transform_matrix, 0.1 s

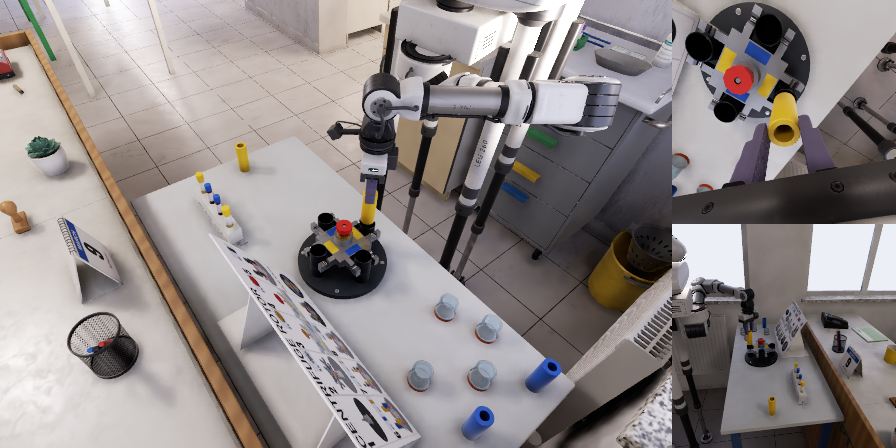R 514 74 193, 0 1 -100, -82 -58 -1, 31. Base. Camera 1035 433 774, -51 -44 -74, -68 74 2
matrix: 0.575 -0.818 0.004 0.514 -0.818 -0.575 0.006 0.074 -0.003 -0.007 -1.000 0.193; gripper: 0.031
base: 0.000 0.000 0.000

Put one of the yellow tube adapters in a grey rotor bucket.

matrix: 0.575 -0.818 0.009 0.513 -0.818 -0.575 0.006 0.075 0.000 -0.011 -1.000 0.177; gripper: 0.025
